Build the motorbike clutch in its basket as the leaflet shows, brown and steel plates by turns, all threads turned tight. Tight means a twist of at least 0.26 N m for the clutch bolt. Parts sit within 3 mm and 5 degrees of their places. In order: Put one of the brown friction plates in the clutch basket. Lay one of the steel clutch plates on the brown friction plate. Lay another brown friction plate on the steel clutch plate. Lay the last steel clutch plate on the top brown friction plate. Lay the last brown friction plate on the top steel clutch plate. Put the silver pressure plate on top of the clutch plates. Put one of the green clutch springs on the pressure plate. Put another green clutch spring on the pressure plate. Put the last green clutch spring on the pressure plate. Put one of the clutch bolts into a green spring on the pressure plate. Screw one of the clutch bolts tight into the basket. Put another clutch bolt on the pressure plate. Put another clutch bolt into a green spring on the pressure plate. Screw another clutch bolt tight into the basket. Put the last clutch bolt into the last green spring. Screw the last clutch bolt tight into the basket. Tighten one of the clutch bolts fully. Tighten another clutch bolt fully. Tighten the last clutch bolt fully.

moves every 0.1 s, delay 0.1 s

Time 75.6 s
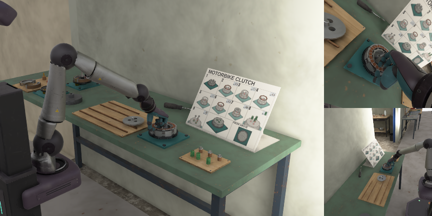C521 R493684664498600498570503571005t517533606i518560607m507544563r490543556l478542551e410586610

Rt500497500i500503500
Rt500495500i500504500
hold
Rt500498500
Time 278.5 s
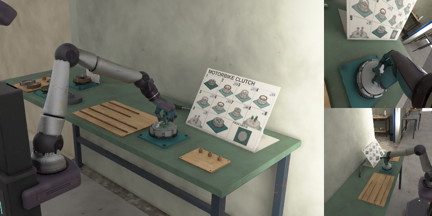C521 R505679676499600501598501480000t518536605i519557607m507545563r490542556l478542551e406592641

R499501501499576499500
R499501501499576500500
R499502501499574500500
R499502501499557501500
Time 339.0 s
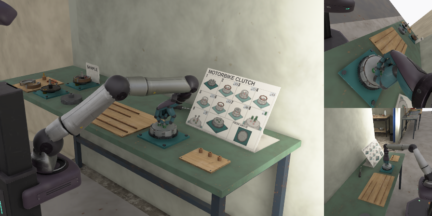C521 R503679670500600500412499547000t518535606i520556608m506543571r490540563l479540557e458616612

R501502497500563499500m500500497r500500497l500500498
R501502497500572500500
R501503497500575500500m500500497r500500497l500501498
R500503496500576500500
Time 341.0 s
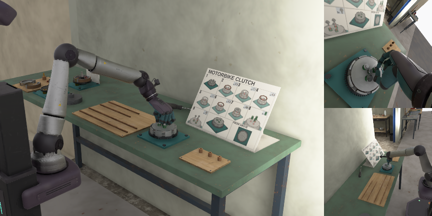C521 R503679667499600501583501445000t517535606i520556607m506545562r490543556l478542551e406593643

R499503504499575500500t503508496
R499503504499559500500
R500503503499536500500
hold
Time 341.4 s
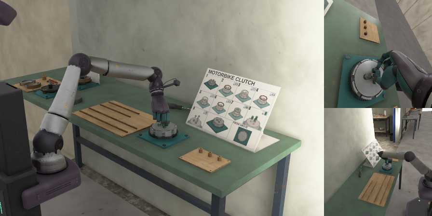C521 R502679668500600500518500402000t517535605i520556608m506545562r490543556l478542551e416608659

R500503502500505500500
hold
hold
R501503501t502505498i500493497
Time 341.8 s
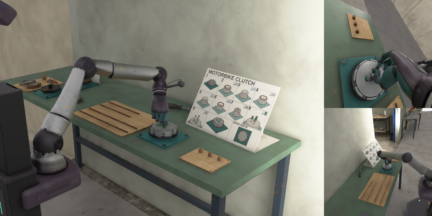C521 R502679668500600500504500400000t517536605i520556608m506545562r490543556l478542551e419610661

Rt501501499i500498499
Rt500498500i500501500
Rt500497501i500503500
Rt500497501
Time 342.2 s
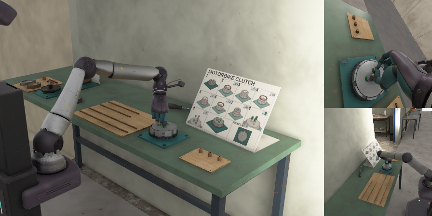C521 R502679668500600500504500400001t517535605i520557607m506545562r490543556l478542551e419611661

Rt500499500
R500501500500493500500t500501500
R500500499500473500500
R501499498500450500500
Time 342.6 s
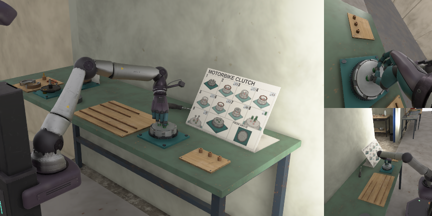C521 R502679669500600500506500400004t517533605i520558607m506545562r490543556l478542551e419611661

R500499498500434500500i501501502
R501500498500427500500
R500500499500425500500
R500501499500426499500i499500500
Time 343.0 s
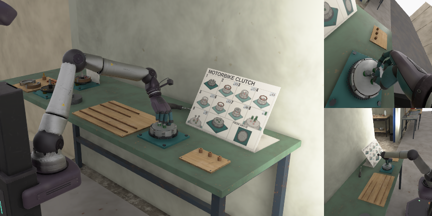C521 R503679668499600500562501422003t517534606i521559608m506545562r490543556l478542551e408599651

R500501499500431499500
R500501500501436499500
R500501500501442499500t499499499
R500501500501448499500t500499499
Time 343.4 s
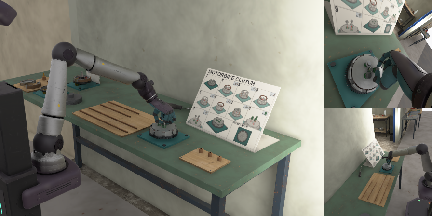C521 R503679668499600500599501488003t517534606i520559607m506545562r490543556l478542551e405589632

R501500500501453499500
R501500499501455499500i500501501
R501501499501455499500t500501501i501501501
R501501500501454499500
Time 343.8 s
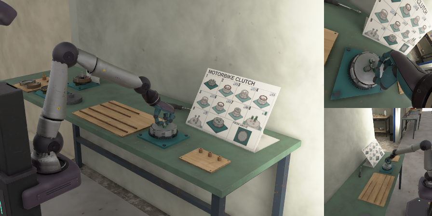C521 R503679668499600499590501543004t517533605i520559607m506545562r490543556l478542551e410586618

R501501501501452500500
R501500502501444500500
R501500502501435500500
R499501503502428501500
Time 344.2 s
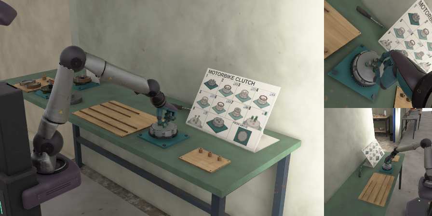C521 R504679668500600498556501583003t517534606i521559608m506545562r490543556l478542551e420589609

R498502503502425501500
R499502501501424501500
R499501500501424501500
R499502500500424501500i500499499
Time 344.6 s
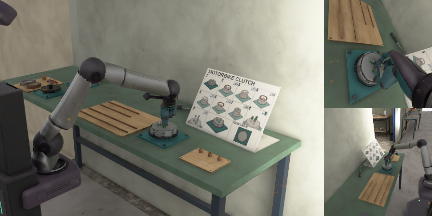C521 R504678669501600500479500598004t517534606i521560608m506545562r490543556l478542551e440599603

R499504500500429501500t500500501i498495500m500498512r500497510l501497509
R499504500499448501500i498495500
Ri499496500
Rt500502499i499499499
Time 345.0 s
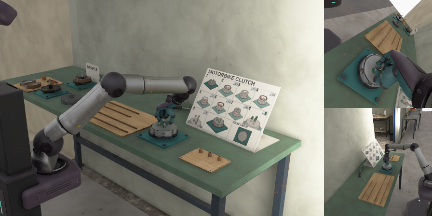C521 R503679670501600501416500555001t517534606i519556608m507543571r490540563l479539558e456614610

Rt501506497i501496497m500501499r500500499l500500499
Rt501509496i501493496m500500497r500500497l500500497
R500502498499504501500t501509496i502492496l501500497
R500502498500523500500i502491496m500500497r500500497
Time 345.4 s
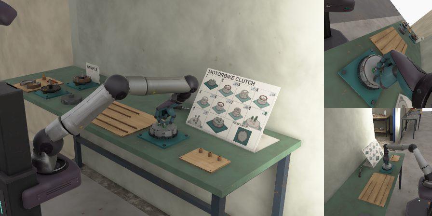C521 R503679670500600500411500546000t518535606i519556607m507544573r490540564l479539558e457616612

R500502498500546500500m500500497r500500497l501501498
R500502497500564500500m500500497l500500498
R501503497500573500500m500500497r500500497l500500498
R501503497500575500500m500500497l500500498
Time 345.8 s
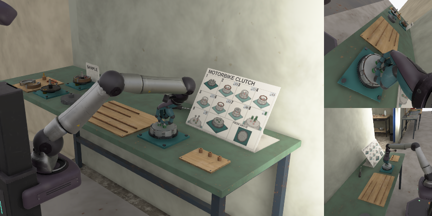C521 R504678670500600500434500575000t516535606i520556608m507543569r490540561l479540555e452609606

R500503496500576500500m500500497r500501497l500501498
R499503496500576500500
R498503496500575500500i500492495m500500497l500501498
R498503497500568500500
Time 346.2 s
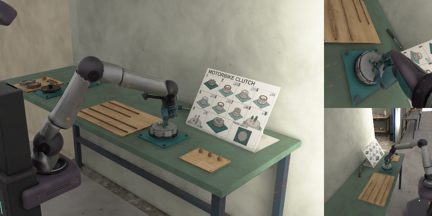C521 R504679669500600499511501599000t517535606i520555608m507543565r490541558l479540553e433594603

R498504497501560500500m500501498r499501499
R498503498501552499500
R498503499501548499500t503509496m500501499r500501499l500501499
R497503499500546499500
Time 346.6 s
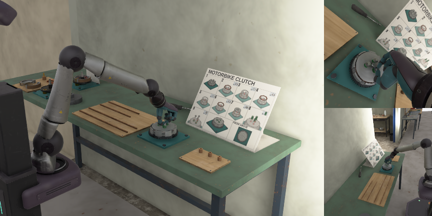C521 R504679668499600500573501569000t516535606i519556607m507544563r490541557l478541552e417587611

R497503499500545500500
R497503500500547500500r500502499
R497503500500551500500
R497503500499555499500
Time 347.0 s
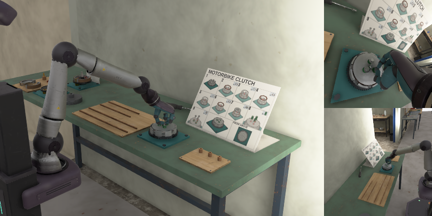C521 R504679668499600500597501525000t517536606i519556607m507545562r490542556l478542551e408587622

R498503501499562499500
R498503501499568499500
R498503501499573499500
R498502502499575499500
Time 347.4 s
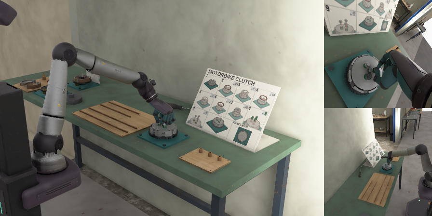C521 R503679668499600501592501461000t517535606i519556607m507545562r490543555l478542551e405591639

R498503503499576499500
R498503503500575500500
R499503503500557500500
R499503502500534501500
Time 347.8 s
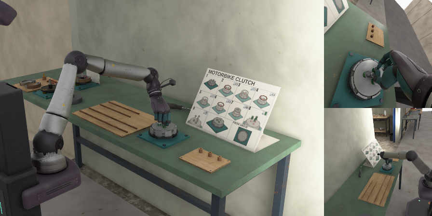C521 R502679668500600500533500406000t517536606i519556608m507545562r490543555l478542551e412605657

hold
hold
hold
R500503501t503508497
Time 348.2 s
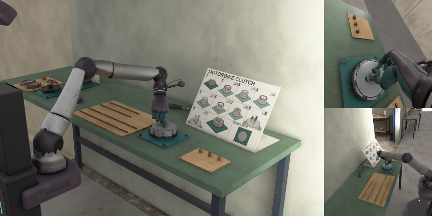C521 R502679668500600500505500400000t517536606i519556608m507545562r490543555l478542551e419611661

Rt501505498i501494497
Rt500501500i500499500
Rt500498500i500502500
Rt500497500i500503500
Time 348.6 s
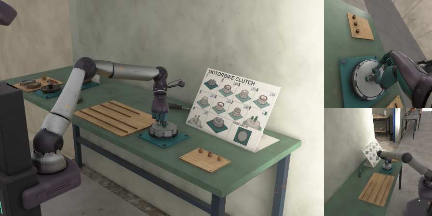C521 R502679668500600500505500400000t517536606i519557608m507545562r490543555l478542551e419611661

hold
Rt500499500
R500501500500492500500
R500500499500470499500t500501500i499501501
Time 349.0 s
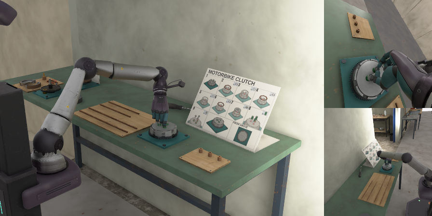C521 R502679669500600500505500400003t517533605i519558607m507545562r490543555l478542551e419611661

R501499498500448499500
R500499498500433500500i499501501
R500500498500427500500i499501501
R500501499500425500500i500501500m500500501
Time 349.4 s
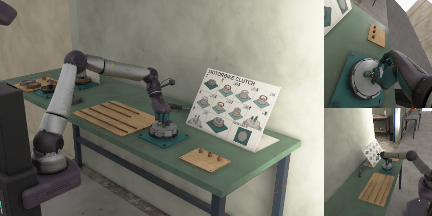C521 R503679668500600500555500417003t517534606i518559608m507545562r490543555l478542551e410603655

R500501499500426499500
R500501500501431499500
R500501500501437499500
R500500500501443499500
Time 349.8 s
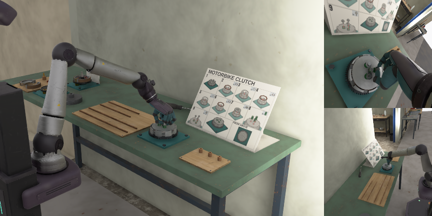C521 R503679668499600500598501482004t517534605i518561608m507545563r490543555l478542551e404590637

R501500500501449499500t500499500
R501499499501453499500
R501499500501455499500
R501499499501455499500t500500501
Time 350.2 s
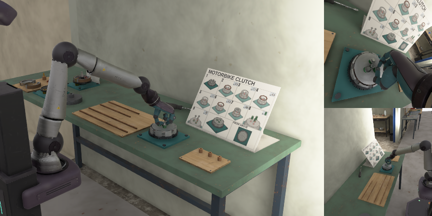C521 R503679668499600499592502538005t517533605i518561608m507545563r490543555l478542551e409587621

R501499500501454499500i500498499
R501500501501451500500
R501500502502443500500
R501500502502435501500i500498499
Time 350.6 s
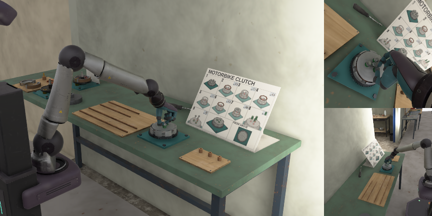C521 R504679668500600498561502579004t517534606i518561608m507545563r490543555l478542551e417588611

R501499502502428501500i500498499
R498500503502425501500
R498502501501424501500
R499502500501425501500t500500499
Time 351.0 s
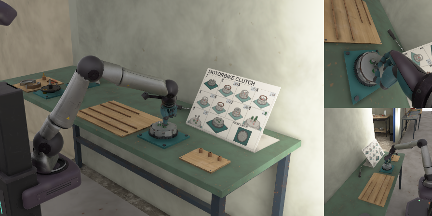C521 R504679669501600499487501599004t517533606i518559607m507545563r490543555l478542551e435596604

R499502500500425501500t500501499i500501500
R499503500500430501500t500499500i500496501m500499511r500497511l501497509
R499503499500450502500t500500501
Rt500499501
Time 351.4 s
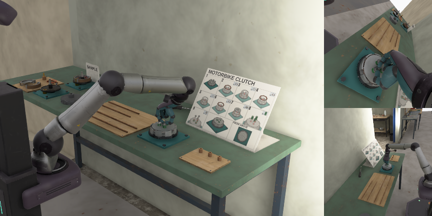C521 R504678670501600501419500559002t517533606i518557607m507543569r490541561l479540555e453611608

R499504498499490501500i500501500
Rt500503499i500498499m499500500r500500499l500501500
Rt501505498i501496498m500500497r500500497l500500498
Rt501505498
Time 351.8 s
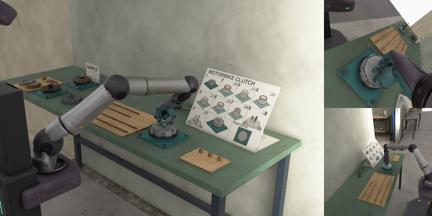C521 R503679670500600501411500546001t517534606i519556607m506544574r490540565l479539559e457616612

Rt501505498i501495498m500500497r500500497l501500497
R500502498499505500500t501506498i501494498m500500497r500500497
R500502498499526500500i501493497m500500497l501501497
R501502498499548500500t500507497m500500497r500500497
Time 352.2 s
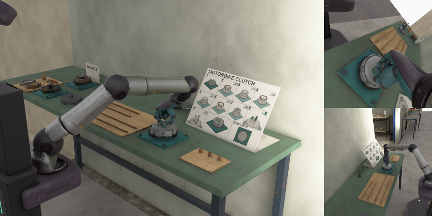C521 R503679670500600500412500548000t518535606i519556607m506544570r490540562l479539556e457616612

R501502497500566500500t501508496i501492496m500500497l500500498
R502503497500574500500i501492495m500500497r500500497l500500498
R501503497500576500500t502509496m500500497l500500498
R500503496500577501500
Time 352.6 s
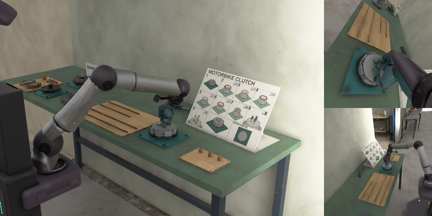C521 R504679670500600500462500592000t517535606i519555607m507544566r491540559l479540553e447604604

R499503496500577500500m500501498r499501499l500501499
R499503496501575500500
R499504496500567500500
R498504497500559500500r500501499l500501499
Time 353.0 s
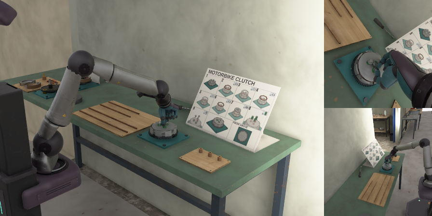C521 R504679669500600499543501590000t517535606i519556608m507545563r490541557l479541552e427591605

R497504498500552500500
R497504499501548500500
R497504499501546500500t502508496i502491495m500500499r500501499
R497504500501545500500
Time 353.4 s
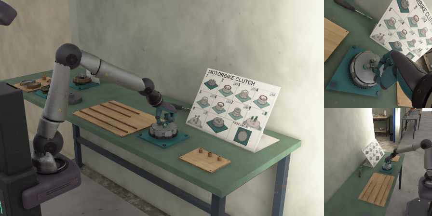C521 R504679668499600500585501552000t517536606i519556607m507545563r490542556l478542551e414587615

R497504500500547500500
R497504500500551500500
R497503501499556499500
R498503501499563499500
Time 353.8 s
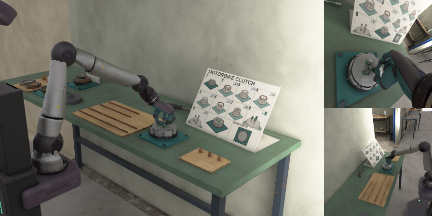C521 R503679668498600501600502503000t517536605i519556607m507545562r490542556l478542551e406587626

R498503501499569499500
R498503502499574499500
R498502503499576499500
R498503503499576499500
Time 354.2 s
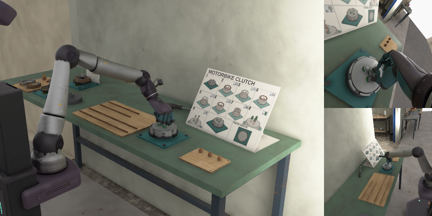C521 R503679668499600501575501434000t517535605i519556607m507545562r490542556l478542551e405594645

R498503504499574500500
R499503503499555500500
hold
R500503502500513500500
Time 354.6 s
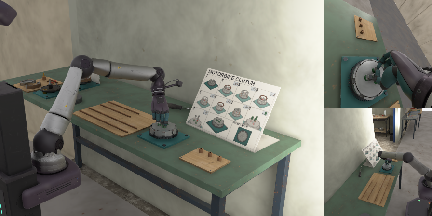C521 R502679668500600500511500401000t517536605i519556608m507545562r490542556l478542551e416609660

hold
hold
hold
Rt501504499i500494497
